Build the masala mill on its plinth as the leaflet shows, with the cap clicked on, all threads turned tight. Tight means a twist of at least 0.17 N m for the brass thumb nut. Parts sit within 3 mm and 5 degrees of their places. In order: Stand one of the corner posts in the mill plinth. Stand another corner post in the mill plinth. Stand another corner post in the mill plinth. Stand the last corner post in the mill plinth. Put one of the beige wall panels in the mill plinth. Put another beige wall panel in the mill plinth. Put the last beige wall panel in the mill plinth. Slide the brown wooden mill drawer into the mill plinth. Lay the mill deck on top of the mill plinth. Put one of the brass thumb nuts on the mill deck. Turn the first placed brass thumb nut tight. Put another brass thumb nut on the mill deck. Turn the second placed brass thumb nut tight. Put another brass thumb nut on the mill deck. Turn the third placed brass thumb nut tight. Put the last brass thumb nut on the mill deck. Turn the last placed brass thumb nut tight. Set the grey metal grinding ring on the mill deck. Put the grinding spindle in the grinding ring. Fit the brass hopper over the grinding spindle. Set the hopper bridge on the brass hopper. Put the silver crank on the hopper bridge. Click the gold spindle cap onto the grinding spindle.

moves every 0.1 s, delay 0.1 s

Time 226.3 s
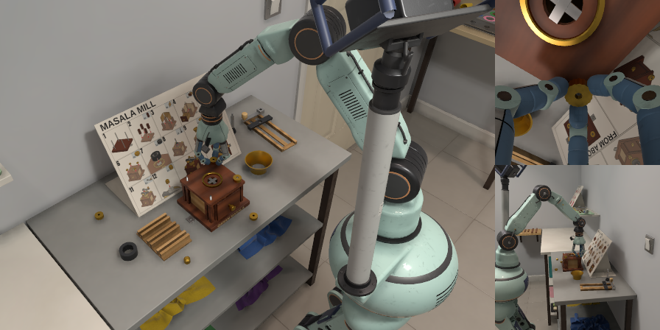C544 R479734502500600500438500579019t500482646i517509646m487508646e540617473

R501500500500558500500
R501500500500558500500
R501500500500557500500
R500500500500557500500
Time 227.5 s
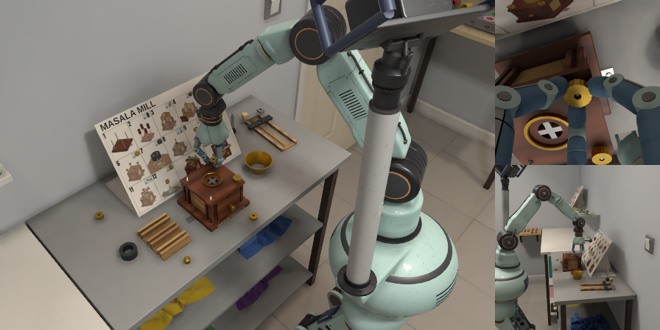C544 R478734501500600500599500486021t500481647i516509646m485508647e540617473

R501500500500484500500t500495500i504502500m496502500
R501500500500467500500i503502500
R501500501500457500500t500498500i501501500m497502500
R501500501500449499500m498502500
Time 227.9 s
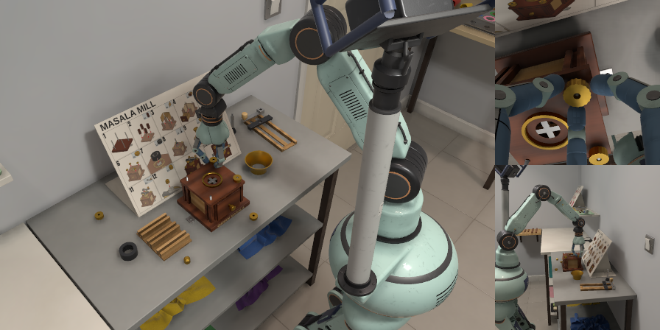C544 R479734501500600500599500515029t500477647i520512646m481510647e540616473

R501500501500444499500i501500500
R500500500500443500500
R500499501500443500500
R500499501500443500500
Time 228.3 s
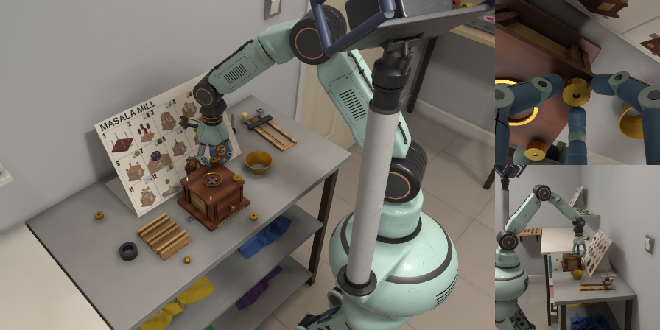C544 R479734502500600500555500583031t500476647i521512646m480511647e540616473

R500500501499443500500
R500500501500442499500
R499500501500443499500
R499500501500443500500
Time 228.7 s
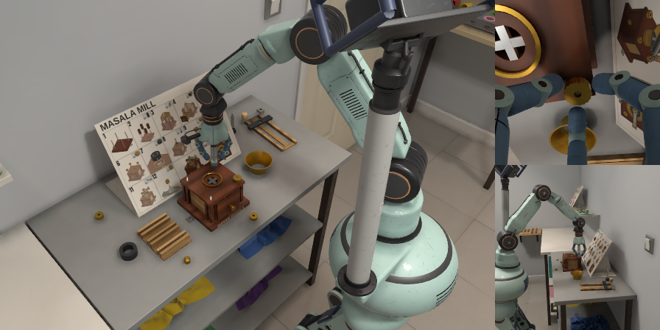C544 R479734502500600500472500596031t500476647i521512646m480511647e540617473

R499500501500443500500
R499500501500442499500
R499500500500443499500
R499500500499443500500
